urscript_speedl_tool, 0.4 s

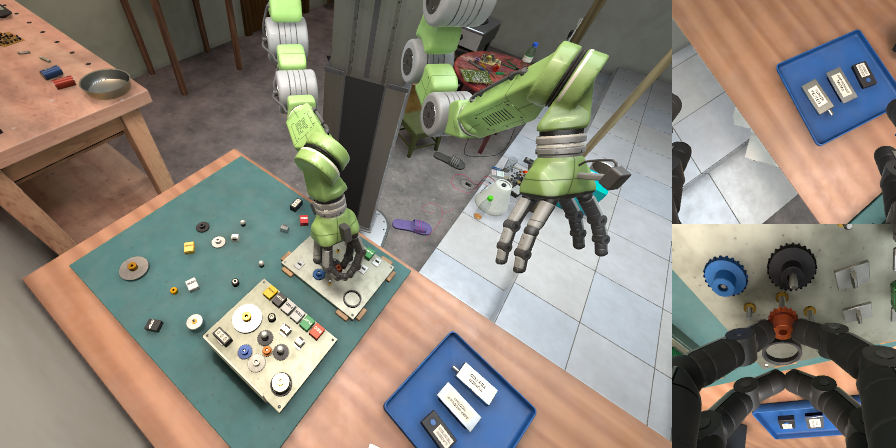R 61 606 333, 22 91 -35, 85 -1 52, 8, tips 18 -12 147, 18 12 147, -18 7 144, -18 -6 144. L 368 399 264, 15 77 -62, -97 0 -24, 126, tips 18 74 147, 18 -74 147, -18 -74 147, -18 74 147. Base. Camera 1518, 6 80 60, 100 -8 0

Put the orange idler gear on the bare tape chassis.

speedl(in_tool([0.001, 0.000, 0.003, 0.02, 0.00, 0.00]), a=5) # right
rq_move(255) # right
set_thumb([0.000, 0.000, 0.000]) # right
set_index([0.000, 0.000, 0.000]) # right
set_middle([0.000, 0.000, 0.000]) # right
set_ring([0.000, 0.000, 0.000]) # right
speedl(in_tool([0.000, 0.001, -0.001, 0.00, 0.00, 0.00]), a=5) # left
rq_move(0) # left
set_thumb([0.000, 0.000, 0.000]) # left
set_index([0.000, 0.000, 0.000]) # left
set_middle([0.000, 0.000, 0.000]) # left
set_ring([0.000, 0.000, 0.000]) # left
set_base([0.000, 0.000, 0.000])
